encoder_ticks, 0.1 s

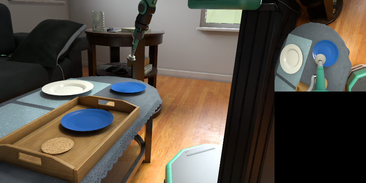R joints -21 52 32 67 2 7 -137, 592 204 642, 34 13 -93, -38 -89 -27, 40. Torso joints 636. Camera -578 700 891, 86 -39 -32, -41 -91 2
1812,2637,2417,2809,2075,2129,495,40,636

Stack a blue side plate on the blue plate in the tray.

1812,2635,2418,2809,2075,2131,494,40,624
